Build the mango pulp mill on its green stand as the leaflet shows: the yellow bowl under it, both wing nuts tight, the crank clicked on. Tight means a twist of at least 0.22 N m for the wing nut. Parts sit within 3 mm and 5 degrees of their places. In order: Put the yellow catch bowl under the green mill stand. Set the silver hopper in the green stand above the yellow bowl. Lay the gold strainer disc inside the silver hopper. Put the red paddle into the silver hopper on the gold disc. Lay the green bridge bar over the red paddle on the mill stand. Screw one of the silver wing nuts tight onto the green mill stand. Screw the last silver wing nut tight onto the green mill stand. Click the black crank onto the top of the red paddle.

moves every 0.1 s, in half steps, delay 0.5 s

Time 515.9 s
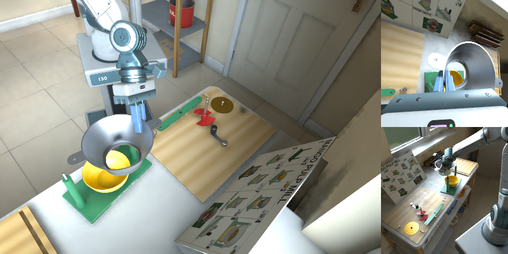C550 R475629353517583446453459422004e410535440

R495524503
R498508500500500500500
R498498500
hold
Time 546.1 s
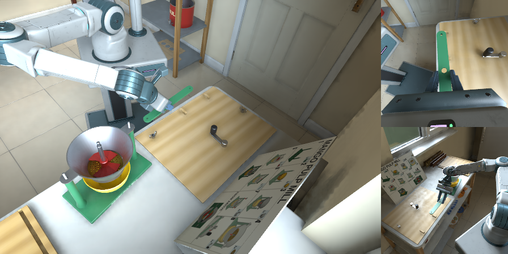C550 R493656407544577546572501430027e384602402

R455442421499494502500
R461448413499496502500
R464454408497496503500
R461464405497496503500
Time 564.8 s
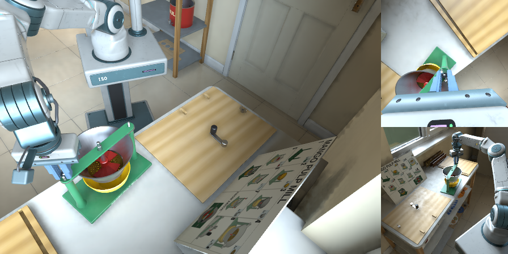C550 R437636322500600501400500506013e403577402

R500500500500612500500
R500500500500612500500
R500500500500612502500e511490503
R500500500500612502500
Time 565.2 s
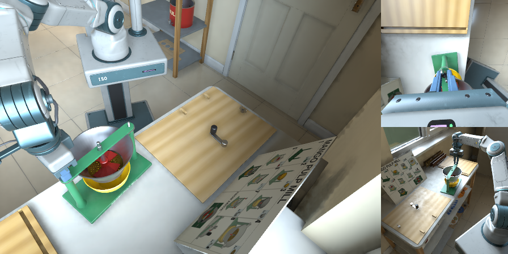C550 R437636322500600501438500578013e405574403

R500500500500610500500
R500500500500610500500
R500500500500586500500
R500500500500542500500
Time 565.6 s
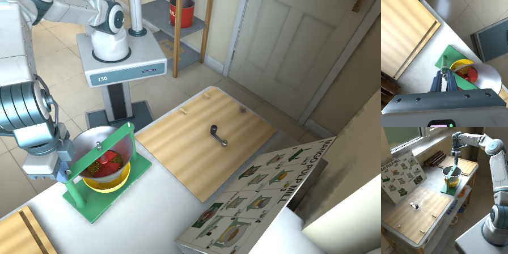C550 R437636322500600501516499599013e408570404

hold
R500500500500502500500
hold
hold
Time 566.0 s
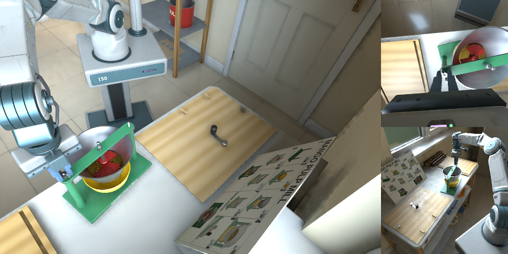C550 R437636322500600501576500565013e410568405

R500500500500500500531
hold
hold
hold
R498500500500474500500
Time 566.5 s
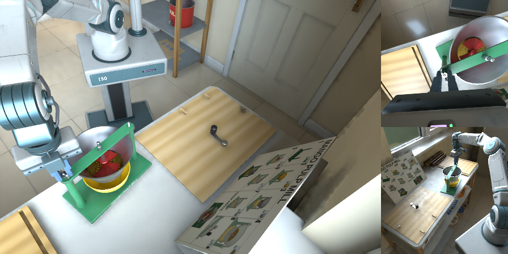C550 R437636322500600501583500556013e411567405

R498500500500430500500
R500500500500400500500
R502500500500390500500
R500500500500388500500
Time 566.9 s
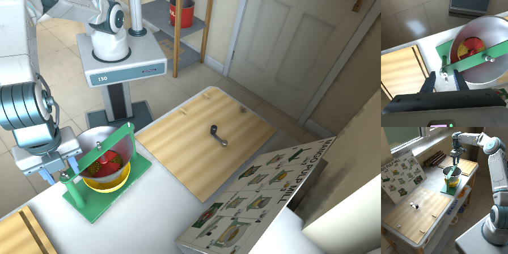C550 R437636322500600501583500556044e411567405

R498500500500388500500
R500500500500390500500
R502500500500390500500
R500500500500388500500
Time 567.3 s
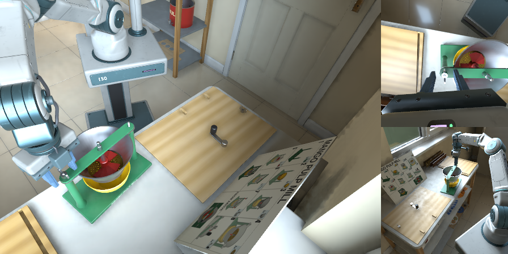C550 R437636322500600501532499595044e409570404

R500500500500388500500e484522494
R500500500500388500500
R500500500500390500500
R500498500500390500500
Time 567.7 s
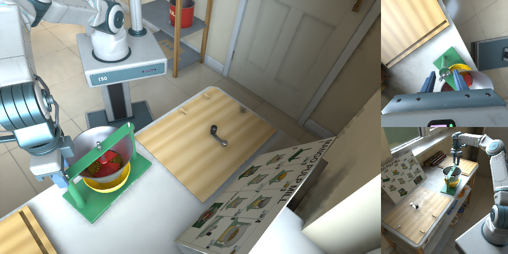C550 R437636322500600501451499587044e406573403

R500500500500388500500
R500502500500388500500
R500500502500390500500
R500500500502390500500
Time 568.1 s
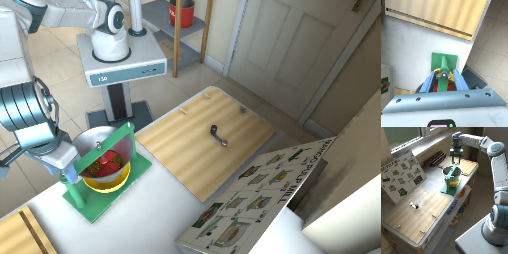C550 R437636322500600501403500522044e403577402

R500500500502388500500
R500500500500388500500
R500500500500390500500
R500500500500390500500
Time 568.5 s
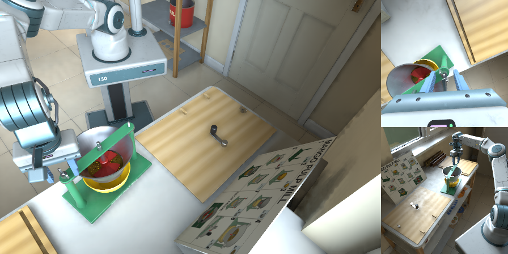C550 R437636322500600500413500451044e401579402

R500500500500388500500
R500500500500388500500e493518496
R500500500502388500500
R500500500502390500500
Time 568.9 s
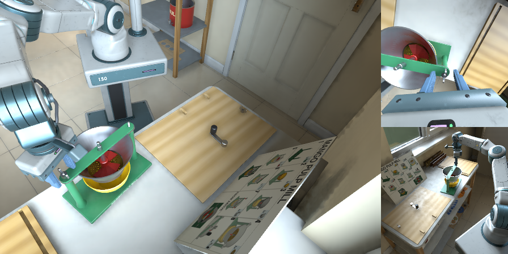C550 R437636322499600501477500403044e400582401

R502500501500390500500
R500500500500388500500
R500500500500388500500
R500500500500414500500
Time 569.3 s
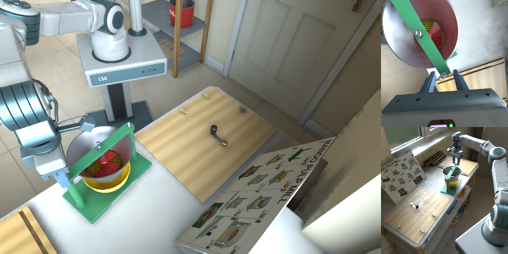C550 R437636322500600501566501424044e399586400

R500500500500458500500
hold
hold
R500500500500502500460
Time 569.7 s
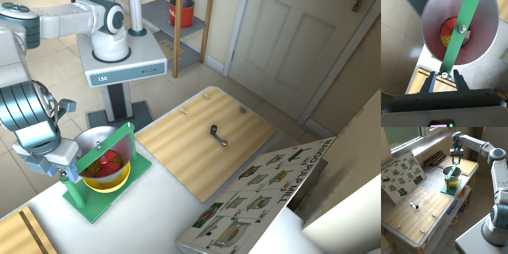C550 R437636322500600501599500487044e398587399

R500498500500500500460
R500498500500500500471
hold
R500500500500526500500
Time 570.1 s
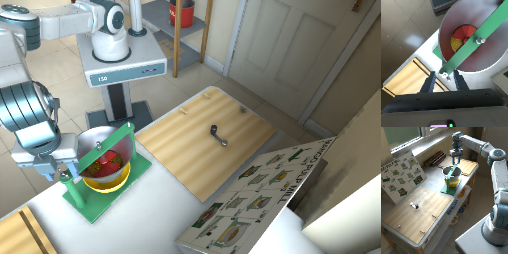C550 R437636322500600501599500516044e398588399

R500500500500570500500e500498500
R500500500500600500500
R500500500500610500500
R500500500500610500500
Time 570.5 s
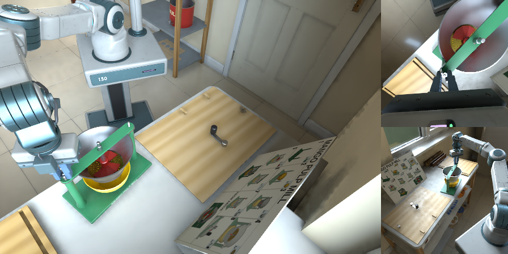C550 R437636322500600501599500516013e398588399

R500500500500610500500
R500500500500612500500
R500500500500612500500e503492503
R500500500500612500500
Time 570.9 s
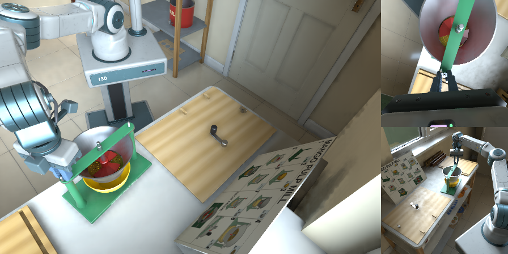C550 R437636322500600501588500453013e398587399

R500500500500612500500
R500500500500612502500
R500500500500610502500
R500500500500610500500
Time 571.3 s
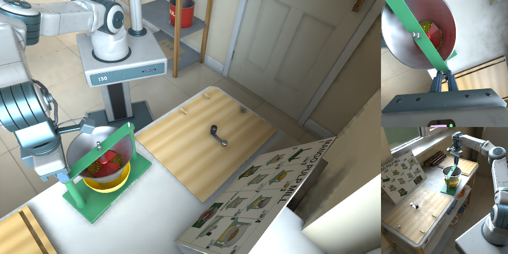C550 R437636322500600501525501403013e399584400

R500500500500612500500
R500500500500612500500e505490503
R500500500500612502500
R500500500500612502500
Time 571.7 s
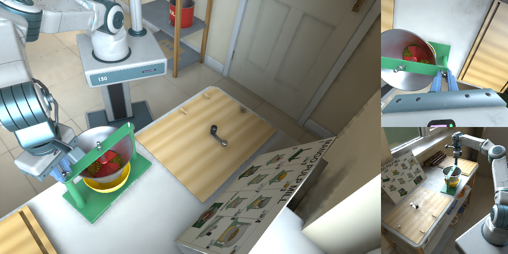C550 R437636322500600501445501417013e401581401

R500500500500612502500
R500500500500610502500
R500500500500610502500
R498500500500612502500
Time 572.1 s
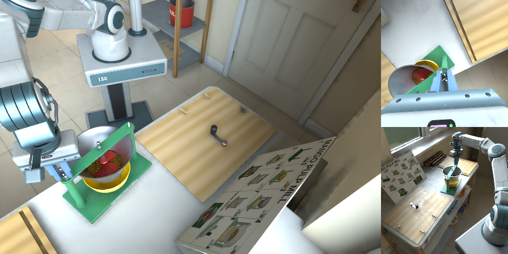C550 R437636322500600501403500475013e401579402

R498500500500612500500
R498500500500612502500
R498500500500612502500e511488501
R500500500500612502500
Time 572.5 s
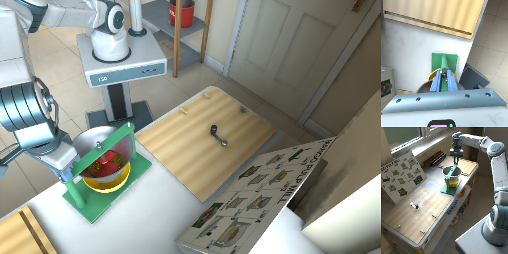C550 R437636322500600501423500563013e404575403

R498500500500610502500
R498500500500610502500
R498500500500612502500
R498500500500588502500
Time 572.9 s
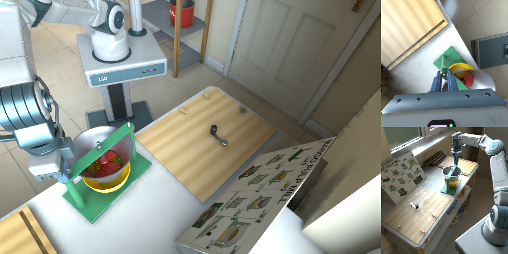C550 R437636322500600501495499600013e407572404

R498500500500542500500
hold
hold
R498500500500500500531
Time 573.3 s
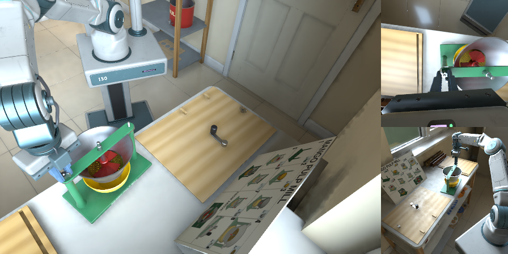C550 R437636322500600501563499578013e409569404

hold
hold
hold
R502500500500492500500
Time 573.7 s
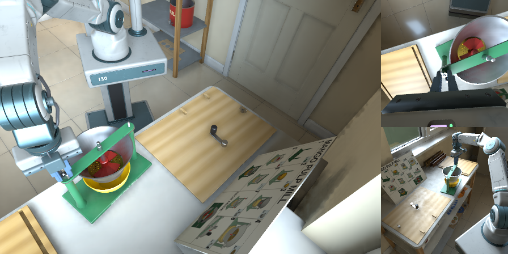C550 R437636322500600501583500556013e411568405

R502500500500454500500
R500500500500412500500
R500500500500392500500
R500500502500388500500
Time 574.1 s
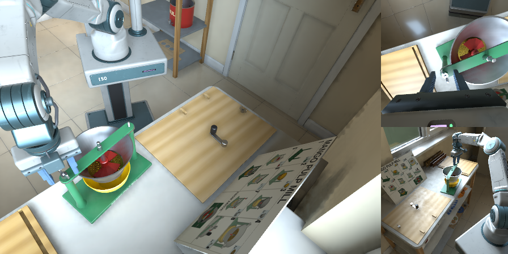C550 R437636322500600501583500556044e411568405

R500500502500388500500
R500500500500388500500e482522494
R500500498500390500500
R500500500500390500500
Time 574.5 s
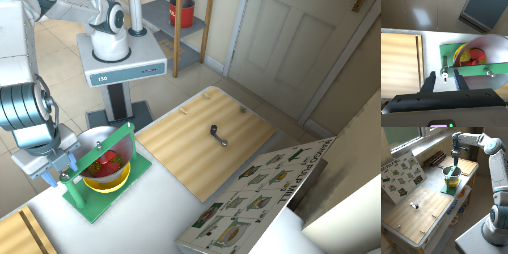C550 R437636322500600501542499591044e409569404

R500498500500388500500
R500500500500388500500
R500502500500390500500
R500500500500390500500
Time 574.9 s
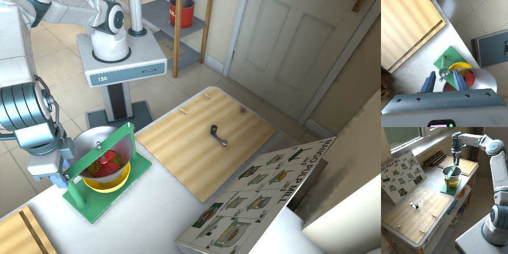C550 R437636322500600501470499595044e406572404

R500498500500388500500
R500500500500388500500
R500500500500388500500
R500500502500390500500
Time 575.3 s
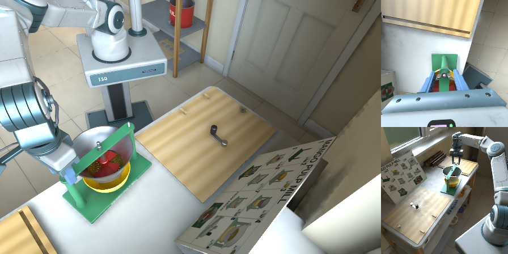C550 R437636322500600501409500542044e404576403

R500500500500390500500
R500500500502388500500e490522494
R500500500502388500500
R500502500500390500500
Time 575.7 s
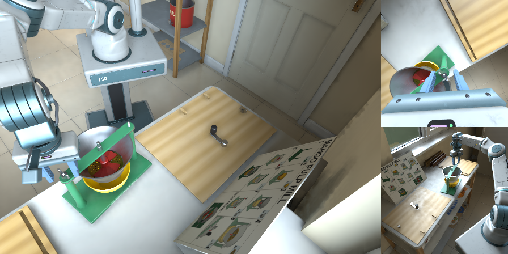C550 R437636322500600501413500451044e401579402

R500500500500390500500
R500500500500388500500
R502500500500388500500
R500500500500390500500
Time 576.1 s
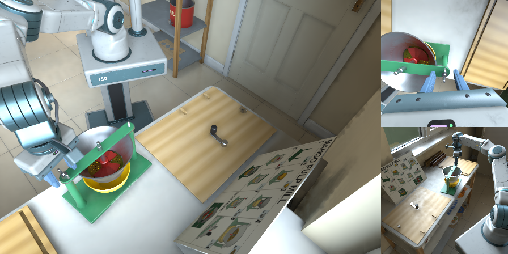C550 R437636322500600501478501403044e400583400

R500500500502390500500
R500500500502388500500
R500500500500388500500
R500500502500396500500e495516497
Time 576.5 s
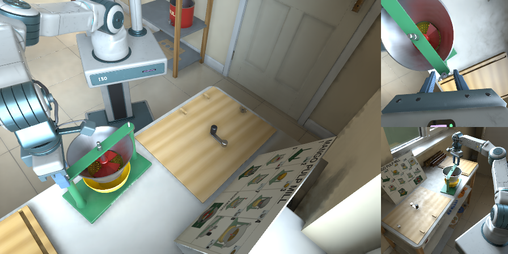C550 R437636322500600500557500418044e398585400

R500500500500436500500
R500500500500476500500
hold
R500500500500500500460
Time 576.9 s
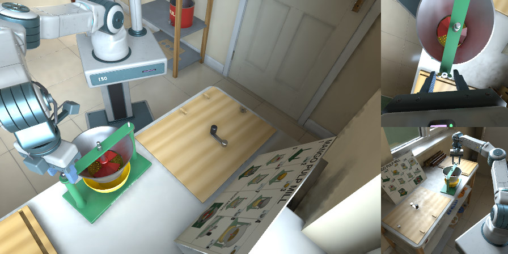C550 R437636322500600501599500487044e398588399

R500500500500502500460
R500500500500502500468
hold
R500498500500508500500
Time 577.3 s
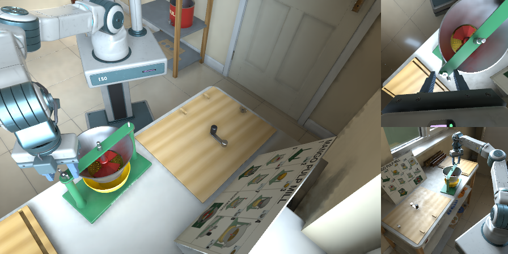C550 R437636322500600501599500517044e398589399

R500500500500546500500
R500500500500588500500
R500500500500608500500
R500500500500610500500
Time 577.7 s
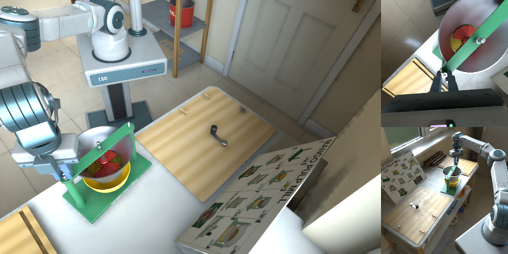C550 R437636322500600501599500516013e398589399

R500500500500610500500
R500500500500612502500
R500500500500612502500e505492503
R500500500500612500500
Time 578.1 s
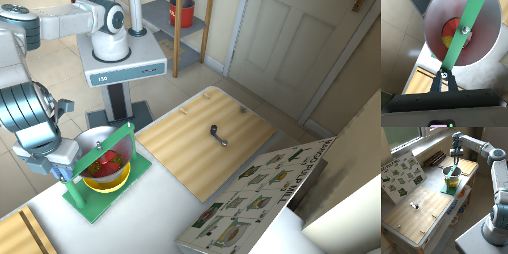C550 R437636322500600501596500472013e398588399

R500500500500612500500
R500500500500612500500
R500500500500610500500
R500500500500610500500
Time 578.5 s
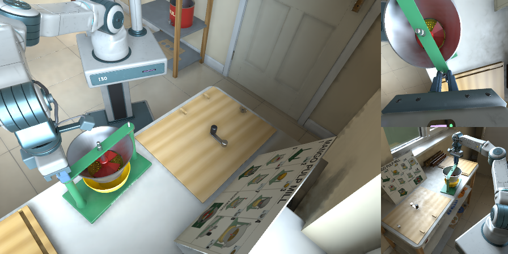C550 R437636322500600501544501410013e399585400

R500500500500612500500
R500500500500612502500e505490505
R498500500500612502500
R498500500500612500500
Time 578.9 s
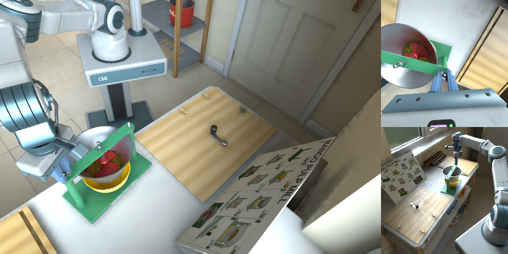C550 R437636322500600501454501411013e400582401

R498500500500612500500
R500500500500610502500
R500500500500610502500
R500500500500612500500
